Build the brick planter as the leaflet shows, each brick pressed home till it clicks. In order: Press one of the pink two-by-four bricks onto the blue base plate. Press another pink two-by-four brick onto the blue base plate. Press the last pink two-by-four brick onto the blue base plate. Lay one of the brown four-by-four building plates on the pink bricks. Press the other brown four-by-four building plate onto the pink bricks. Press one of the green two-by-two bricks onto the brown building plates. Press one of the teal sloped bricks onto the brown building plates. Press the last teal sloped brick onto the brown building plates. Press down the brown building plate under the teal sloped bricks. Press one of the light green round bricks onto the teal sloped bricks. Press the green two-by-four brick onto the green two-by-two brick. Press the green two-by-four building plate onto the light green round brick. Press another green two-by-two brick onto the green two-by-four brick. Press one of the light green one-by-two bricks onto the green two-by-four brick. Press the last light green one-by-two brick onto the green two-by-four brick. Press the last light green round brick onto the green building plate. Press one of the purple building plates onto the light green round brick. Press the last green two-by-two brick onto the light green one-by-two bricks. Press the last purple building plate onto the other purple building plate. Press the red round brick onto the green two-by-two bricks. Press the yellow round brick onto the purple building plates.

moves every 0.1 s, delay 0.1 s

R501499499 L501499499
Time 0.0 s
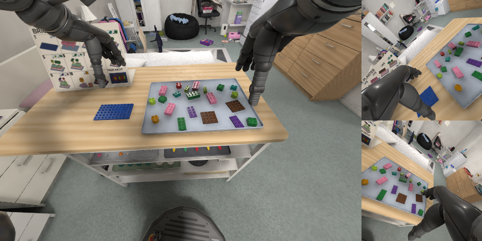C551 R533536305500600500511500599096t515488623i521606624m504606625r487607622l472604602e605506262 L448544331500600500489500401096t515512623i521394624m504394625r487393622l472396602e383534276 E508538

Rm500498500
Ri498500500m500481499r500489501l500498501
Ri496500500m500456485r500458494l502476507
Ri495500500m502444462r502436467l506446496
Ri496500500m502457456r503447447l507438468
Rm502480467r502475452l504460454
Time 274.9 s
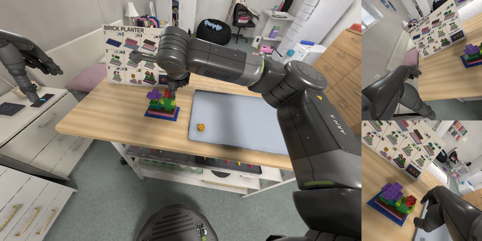C550 R498577348500600501508499600025t515519624i515574625m507544572r490540562l479539556e571542315 L416546315501600500522500402096t515512623i521394624m504394625r487393622l472396602e377550251 E489540

R544525470499490500500m500500502r500500502
R543528471499490500500r500500502
R542528473500491500500r500500502
R537528476500491500500r500500502
R528525481499493500500
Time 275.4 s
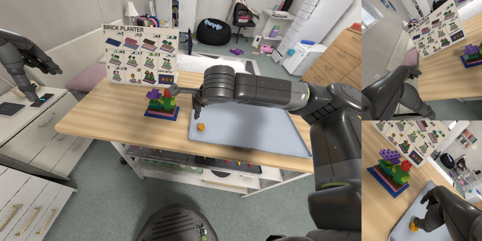C551 R519590334500600501492499600025t515519624i515574625m507544574r490540565l478539560e598550306 L416546315501600500522500402096t515512623i521394624m504394625r487393622l472396602e377549251 E489540

R518521487499495500500
R511516493499496499500
R505509497
R501503498500499500500
hold
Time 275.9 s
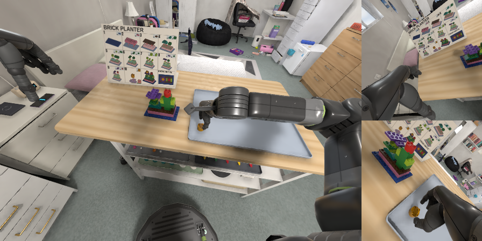C551 R526598330500600500484500599025t515519624i515574625m507544574r490540566l478539560e609555298 L416546315501600500522500402096t515512623i521394624m504394625r487393622l472396602e377549251 E489540

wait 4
R500499500
hold
hold
hold
R500504500
R499509500
R500513500e500503500
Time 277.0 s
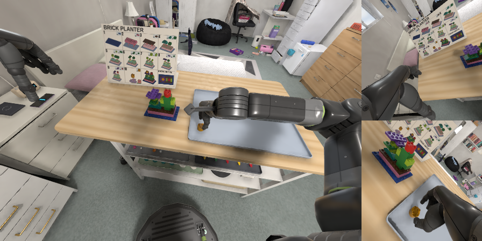C551 R526599330500600500484500599025t515519624i515574625m507544574r490540566l478539560e609555298 L416546315501600500522500402096t515512623i521394624m504394625r487393622l472396602e377549251 E489540

R500514499
R500511499
R500507499
R500503499
hold
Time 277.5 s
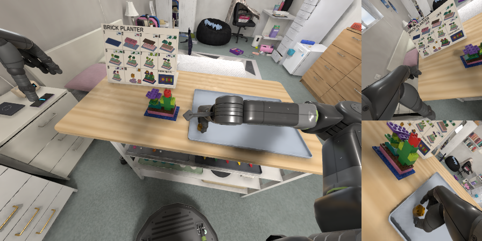C551 R525605330500600500484500599025t515519624i515574625m507544574r490540566l478539560e609557298 L416546315501600500522500402096t515512623i521394624m504394625r487393622l472396602e377549251 E489540

hold
Rt500503500i500498500
Rt500505500i500496500
hold
Rt500504500i500496500
Rt500504500i500496500
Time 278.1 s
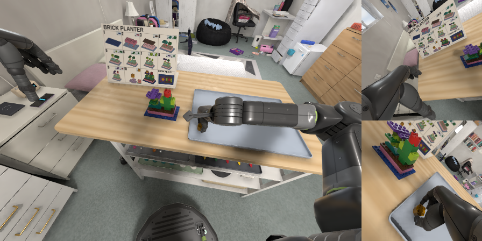C551 R525605330500600500484500599019t515523624i515571625m507544574r490540566l478539560e609558298 L416546315501600500522500402096t515512623i521394624m504394625r487393622l472396602e377549251 E489540

hold
Rt500499500i500501500
Rt501513497i502487497m500500498r500500499l500500499
Rt503527491i504474491m500500497r500500497l501500497
Rt504536485i506465485
Rm500500497r500500497
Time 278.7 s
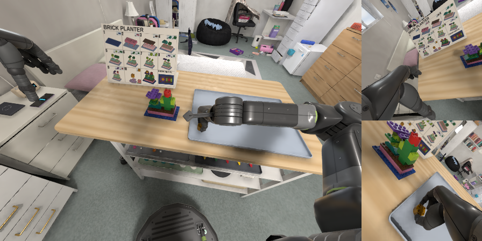C551 R525605330500600500484500599014t515527624i516567625m507544572r490540564l479539558e609557298 L416546315501600500522500402096t515512623i521394624m504394625r487393622l472396602e377549251 E489540

Rt504535485i506465484m500500497r500500497l501500498
Rm500500497l500500498
Rm500500497r500500497l500500498
Rm500500497r500500497l500500498
hold
R501497500m500500497r500501497l500501498
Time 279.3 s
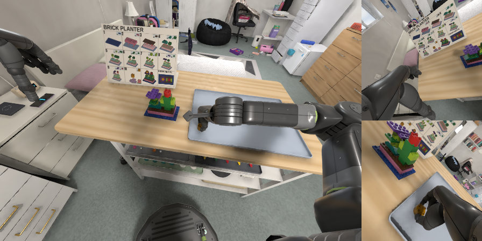C551 R525605330500600500484500599013t515528624i515567625m507544567r490540560l479539554e609557298 L416546315501600500522500402096t515512623i521394624m504394625r487393622l472396602e377549251 E489540

R501493499
R499488501
R495484504500501500500m500501498r500501499l500501498
R489479511500503500500
R481474518500505500500
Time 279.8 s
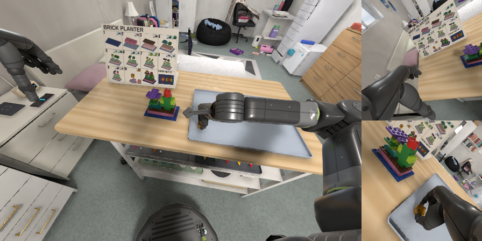C551 R525602331500600500485500599013t515528624i515567625m507544564r490541557l478541552e608556299 L416546315501600500522500402096t515512623i521394624m504394625r487393622l472396602e377549251 E489540

R471470520500506500500r499501499l500501500
R461469517500506500500e456483527
R455470509501506500500
R452471500501506500500
R451475493500506500500
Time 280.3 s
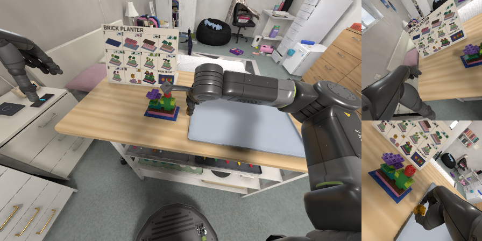C550 R509589339500600500494500600013t515528624i515567625m507545563r490542556l478542551e590550310 L416546315501600500522500402096t515512623i521394624m504394625r487393622l472396602e377550251 E489540

R450477492500506500500e442481515
R450478496501507500500e444471509
R451478504501507500500e445471504
R456479517501507500500e450478500
R466484532500506500500
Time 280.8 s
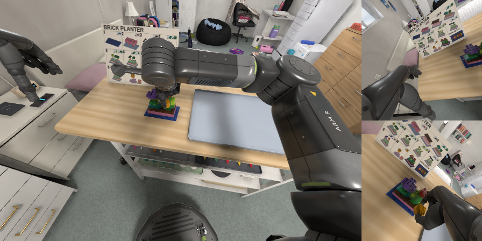C551 R485577337500600500505500600013t515528624i515567625m507545563r490542556l478542551e562538316 L416546315501600500522500402096t515512623i521394624m504394625r487393622l472396602e377549251 E489540

R477490541500505501500
R486498542500505501500
R492504532501504501500
R497509520
R500509510501502500500
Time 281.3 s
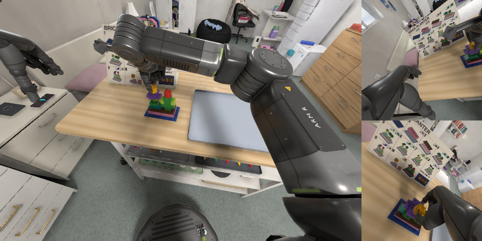C550 R472574354500600499515501599013t515528624i515567625m507545563r490542556l478542551e546537315 L416547315501600500522500402096t515512623i521394624m504394625r487393622l472396602e378550251 E489540

R501505503501501500500
R501501500
Rt503534485r500501500
hold
hold
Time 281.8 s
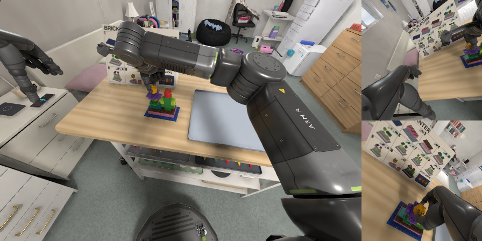C550 R472577357500600500516500599013t515528624i515567625m507545563r490542556l478542551e545538315 L416546315501600500522500402096t515512623i521394624m504394625r487393622l472396602e377550251 E489540

hold
R502498499
hold
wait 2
R501500499
R500501498
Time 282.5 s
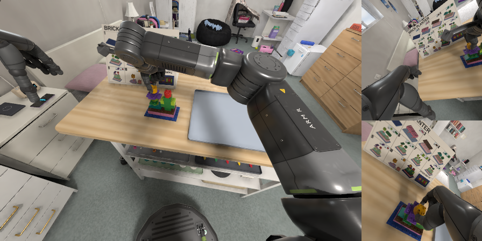C550 R472577357500600500516500599013t515528624i515567625m507545563r490543556l478542551e545538315 L416547315501600500522500402096t515512623i521394624m504394625r487393622l472396602e377550251 E489540

R500502498
R501502499
R501503499
R501504499
R501505499
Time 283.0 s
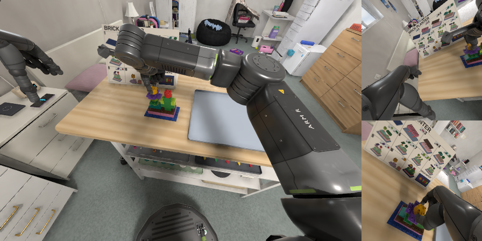C550 R472578356500600500516500599013t515528624i515567625m507545563r490543556l478542551e545539315 L416547315501600500522500402096t515512623i521394624m504394625r487393622l472396602e377550251 E489540

R501506499
R502508499
R502510500
R502510500
R501507500499500500500
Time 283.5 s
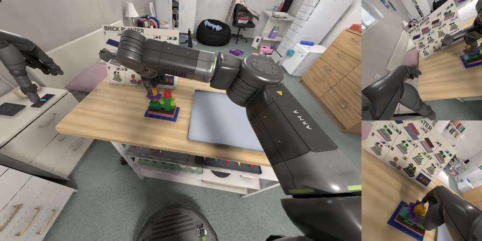C550 R471580357500600501516499599013t514528624i515567625m507545563r490543556l478542551e545541316 L416547315501600500522500402096t515512623i521394624m504394625r487393622l472396602e377550251 E489540

hold
hold
R502502499t502527491i505473490
R502498499t501509498i502490498e500495500
R501497499t500499500i499500500
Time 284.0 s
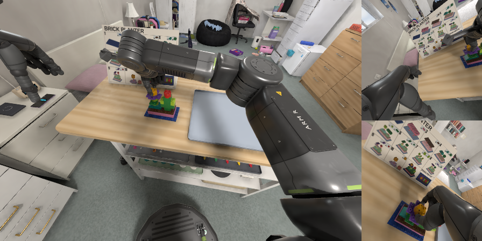C550 R471580357500600501516500599013t514528624i515567625m507545563r490543556l478542551e545541316 L416547315501600500522500402096t515512623i521394624m504394625r487393622l472396602e377550252 E489540

Rt499499500i498501500
R501497498t499499500i499502500
R502496499t500499500i500502500
R502491499t500494500i500505500m500500502r500499501l500499501
R503485499t500495500m500499504r500498503
